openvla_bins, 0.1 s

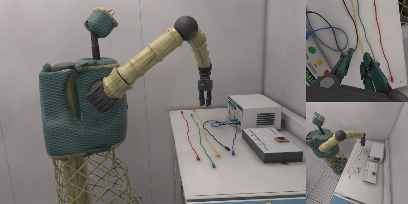R 335 5 1846, 5 97 22, -80 -10 59, 30. Base. Camera 1441, -5 -97 -24

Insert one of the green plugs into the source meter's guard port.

118 127 148 127 107 123 67 128 128 128
